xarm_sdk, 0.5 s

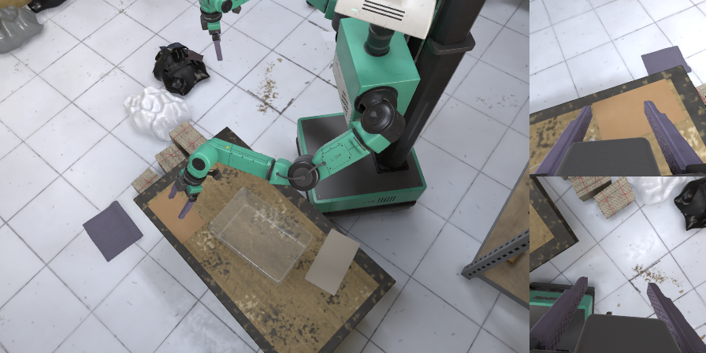R 492 -307 576, 0 0 -100, 0 -100 0, 80. L 684 222 447, 53 22 -82, 38 -92 0, 70. Camera 420 751 1618, -2 -45 -89, -99 12 -4
right.set_servo_cartesian([491.6, -306.7, 575.5, -180.0, 0.2, 0.0])
right.set_gripper_position(850)
left.set_servo_cartesian([684.4, 221.6, 446.8, -179.8, -35.4, 22.2])
left.set_gripper_position(744)

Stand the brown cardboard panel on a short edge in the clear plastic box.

right.set_servo_cartesian([491.3, -306.8, 522.8, -180.0, 0.1, 0.0])
left.set_servo_cartesian([684.9, 222.6, 394.5, -179.8, -35.3, 22.2])
